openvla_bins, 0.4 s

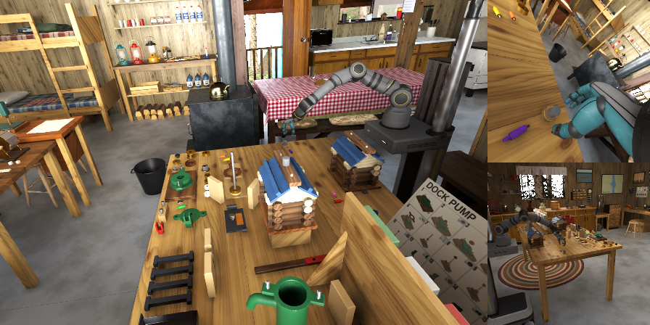R 263 -168 1574, 7 87 49, -66 -33 68, 44, tips 12 11 105, 18 67 105, 3 67 105. Base. Camera 1545, -6 -87 -49

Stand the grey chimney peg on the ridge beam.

121 127 140 129 134 131 139 128 128 128 128 128 128 128 128 128 128 128 128
